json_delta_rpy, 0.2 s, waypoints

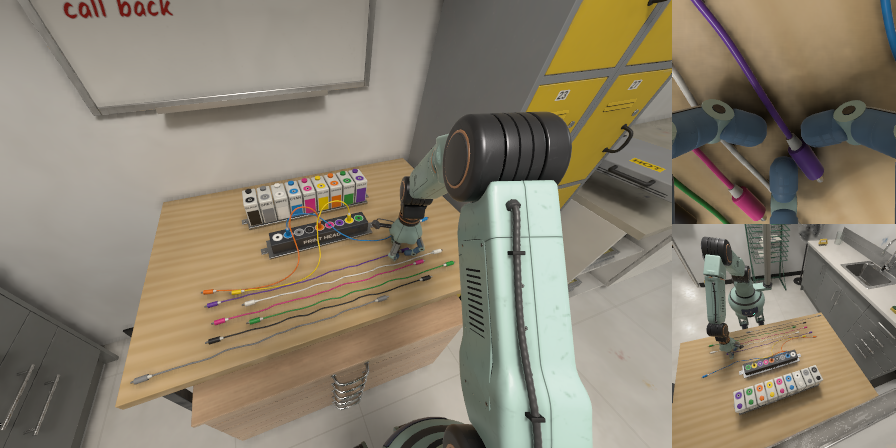R 478 -179 3, -1 0 -100, 50 -87 -1, 24, tips 0 -20 132, 17 10 132, -17 10 132. Base. Camera 49 184 647, 68 -23 -70, -32 -95 0

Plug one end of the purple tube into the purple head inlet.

{"arm": {"position": {"x": 0.0, "y": 0.0, "z": -4.0}, "grip": 0.11, "thumb": {"thumb_x": 0.0, "thumb_y": 4.6, "thumb_z": 0.4}, "index": {"index_x": -3.9, "index_y": -2.2, "index_z": 0.4}, "middle": {"middle_x": 3.9, "middle_y": -2.2, "middle_z": 0.4}}, "base": {"forward": -0.1, "left": 0.0, "turn_left": 0.0}}
